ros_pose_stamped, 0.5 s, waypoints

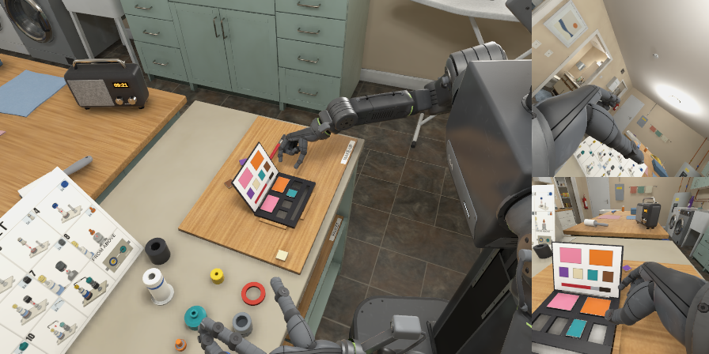R 455 -292 76, 32 56 -76, 87 -50 0, 25, tips 13 13 105, 13 66 105, 6 37 62, -8 34 55, -18 33 50. L 471 307 451, 69 -72 10, -67 -68 -29, 81, tips 13 10 103, 18 -89 104, 3 -89 105, -11 -90 102, -24 -88 86. Base. Camera 403 485 862, 11 -67 -73, -99 -8 -7
right_pose: {position: {x: 0.4554, y: -0.2918, z: 0.0758}, orientation: {x: -0.813, y: -0.470, z: -0.298, w: 0.173}}
right_gripper: {position: 0.0254}
right_thumb: {thumb_x: 0.0128, thumb_y: 0.0134, thumb_z: 0.1047}
right_index: {index_x: 0.0127, index_y: 0.0658, index_z: 0.1055}
right_middle: {middle_x: 0.0055, middle_y: 0.0370, middle_z: 0.0620}
right_ring: {ring_x: -0.0084, ring_y: 0.0340, ring_z: 0.0550}
right_little: {little_x: -0.0182, little_y: 0.0331, little_z: 0.0499}
left_pose: {position: {x: 0.4707, y: 0.3065, z: 0.4509}, orientation: {x: 0.571, y: -0.354, z: 0.716, w: 0.187}}
left_gripper: {position: 0.0806}
left_thumb: {thumb_x: 0.0127, thumb_y: 0.0103, thumb_z: 0.1033}
left_index: {index_x: 0.0178, index_y: -0.0890, index_z: 0.1043}
left_middle: {middle_x: 0.0033, middle_y: -0.0895, middle_z: 0.1053}
left_ring: {ring_x: -0.0106, ring_y: -0.0901, ring_z: 0.1021}
left_little: {little_x: -0.0236, little_y: -0.0879, little_z: 0.0857}
base: {forward: 0.0000, left: 0.0000, turn_left: 0.000}

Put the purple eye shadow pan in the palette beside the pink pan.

right_pose: {position: {x: 0.5505, y: -0.3700, z: 0.0708}, orientation: {x: -0.900, y: -0.240, z: -0.350, w: 0.095}}
right_gripper: {position: 0.0253}
right_thumb: {thumb_x: 0.0130, thumb_y: 0.0131, thumb_z: 0.1047}
right_index: {index_x: 0.0127, index_y: 0.0661, index_z: 0.1055}
right_middle: {middle_x: 0.0055, middle_y: 0.0371, middle_z: 0.0615}
right_ring: {ring_x: -0.0084, ring_y: 0.0339, ring_z: 0.0551}
right_little: {little_x: -0.0179, little_y: 0.0330, little_z: 0.0494}
left_pose: {position: {x: 0.4705, y: 0.3066, z: 0.4510}, orientation: {x: 0.571, y: -0.354, z: 0.717, w: 0.187}}
base: {forward: 0.0000, left: 0.0001, turn_left: 0.000}
